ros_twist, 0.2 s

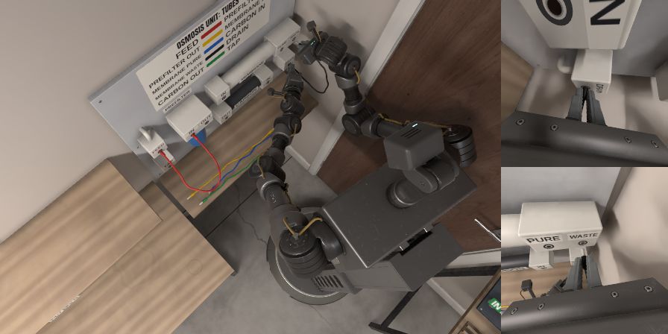R 665 -206 1220, 71 -7 -70, 17 -95 26, 9. L 689 -197 1053, 79 -57 -22, 5 -29 96, 9. Base. Camera 84 414 2321, 25 -18 -95, -55 -83 1

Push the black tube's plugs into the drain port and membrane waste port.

right_twist: {linear: {x: 0.016, y: -0.005, z: -0.002}, angular: {x: 0.01, y: -0.01, z: 0.04}}
right_gripper: {position: 0.000}
left_twist: {linear: {x: -0.029, y: -0.018, z: 0.002}, angular: {x: 0.00, y: -0.04, z: -0.07}}
left_gripper: {position: 0.022}
cmd_vel: {linear: {x: 0.000, y: 0.000}, angular: {z: 0.00}}
